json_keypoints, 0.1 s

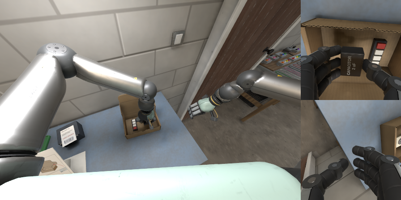R 426 -286 160, 5 38 -92, -2 93 38, 7, tips 0 -13 145, 23 12 146, 0 12 146, -23 12 146. L 428 8 110, 13 5 -99, -23 97 2, 32, tips 0 26 145, 23 -24 146, 0 -23 146, -23 -23 146. Base. Head -3 52. Camera 130 -6 703, 61 -3 -79, -5 -100 0
{"right": {"points": [420.5, -331.9, 271.0, 426.5, -298.9, 154.9, 425.9, -273.9, 165.2], "thumb": [0.0, -13.2, 145.0], "index": [23.0, 11.5, 146.4], "middle": [0.0, 11.6, 146.5], "ring": [-23.0, 12.0, 146.4]}, "left": {"points": [412.1, 2.9, 229.2, 421.9, 33.5, 110.8, 433.5, -16.7, 110.0], "thumb": [0.0, 26.1, 144.8], "index": [23.0, -23.6, 146.1], "middle": [0.0, -23.1, 146.4], "ring": [-23.0, -22.9, 146.3]}, "base": [0.0, 0.0, 0.000], "head": [-0.054, 0.906]}

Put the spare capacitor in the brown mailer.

{"right": {"points": [420.5, -332.1, 270.9, 426.6, -299.4, 154.8, 426.0, -273.9, 165.2], "thumb": [0.0, -13.6, 145.1], "index": [23.0, 11.9, 146.5], "middle": [0.0, 11.9, 146.6], "ring": [-23.0, 11.6, 146.6]}, "left": {"points": [412.2, 2.7, 223.4, 423.6, 26.2, 104.9, 431.9, -9.8, 104.3], "thumb": [0.0, 17.0, 141.8], "index": [23.0, -19.1, 145.1], "middle": [0.0, -16.6, 144.6], "ring": [-23.0, -17.5, 144.7]}, "base": [0.1, 0.0, 0.000], "head": [-0.057, 0.904]}
